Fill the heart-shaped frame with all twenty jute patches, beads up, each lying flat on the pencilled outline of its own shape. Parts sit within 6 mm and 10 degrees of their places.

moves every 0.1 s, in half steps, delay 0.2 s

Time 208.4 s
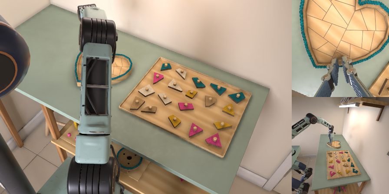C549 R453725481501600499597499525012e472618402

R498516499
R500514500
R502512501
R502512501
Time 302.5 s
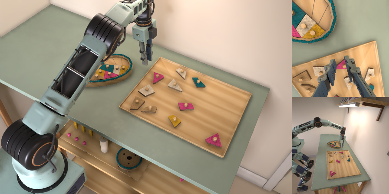C549 R513719494513599492553500585026e475628418

R623498466487476473500
R620500473490476473500
R622500477491478474500e525524493
R614504481493480475500
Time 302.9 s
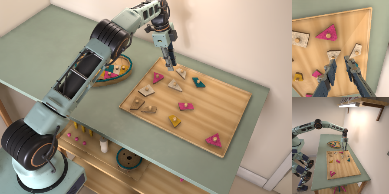C549 R540718485532594486538501593026e479632417

R598516487495482477500
R575526492496486482500
R548532498498490489500
R526532501500494493500
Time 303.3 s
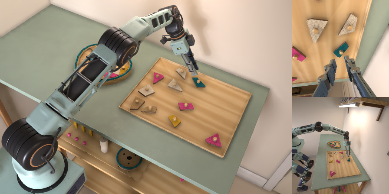C549 R563721481549586487524501597026e484638416

R512526501
R502516501
hold
hold
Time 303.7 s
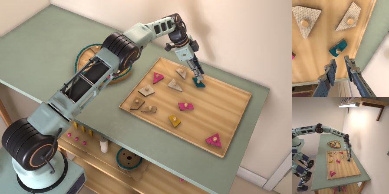C549 R568727481553584488521500598026e486643417

hold
hold
R502506501
R502512501
R500520500
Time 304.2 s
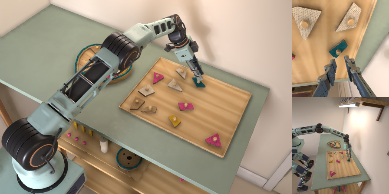C549 R568727481553584489521500598026e485643417

R500522500
R500524500
R500520500
R500512500
